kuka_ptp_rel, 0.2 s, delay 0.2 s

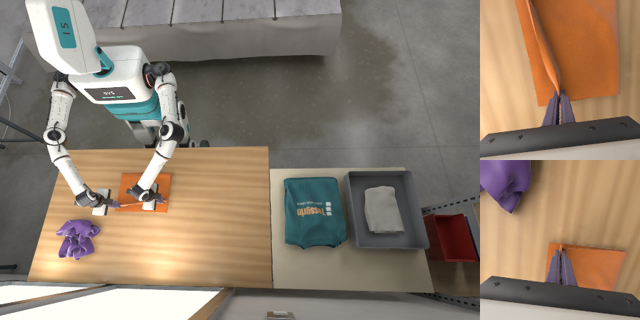R joints 89 1 -126 38 -58 71 123, 593 -93 30, -7 1 -100, -100 3 7, 3. L joints 89 16 -115 57 -74 71 -55, 569 150 27, -6 0 -100, -100 3 6, 5. Torso joints 380. Base. Camera 844 684 1316, -36 -8 -93, 0 100 -8

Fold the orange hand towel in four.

R: PTP_REL {A1 1.56, A2 1.59, A3 -0.54, A4 4.50, A5 -2.03, A6 -3.83, A7 2.83}
R: GRIP(28.7)
L: PTP_REL {A1 1.01, A2 1.13, A3 -0.72, A4 3.13, A5 -2.33, A6 -2.98, A7 2.62}
L: GRIP(30.2)
SET_torso({t1 -1.8})
